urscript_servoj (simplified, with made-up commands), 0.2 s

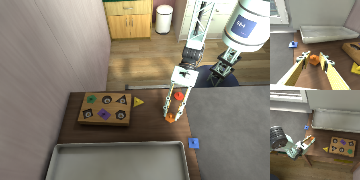R joints 0 67 117 152 61 -3, 900 140 39, 73 42 -54, 50 -87 0, 43. Torso joints 290. Base. Camera 1230 319 775, -31 -47 -83, -80 60 -4
servoj([0.0010, 1.1772, 2.0468, 2.6449, 1.0683, -0.0469])
rq_move(192)
set_torso([0.290])
set_base([0.000, 0.000, 0.0000])

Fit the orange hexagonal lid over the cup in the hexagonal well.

rq_move(244)
